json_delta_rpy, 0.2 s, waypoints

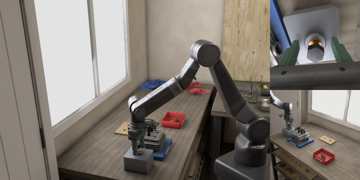R 349 450 99, 0 0 -100, -50 86 0, 62. Base. Camera -633 1105 785, 79 -52 -31, -56 -83 -4

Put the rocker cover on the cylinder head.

{"arm": {"position": {"x": -0.4, "y": 0.0, "z": -7.8}, "rotation": {"roll": 0.1, "pitch": 0.0, "yaw": 0.0}}, "base": {"forward": 0.1, "left": 0.0, "turn_left": 0.0}}
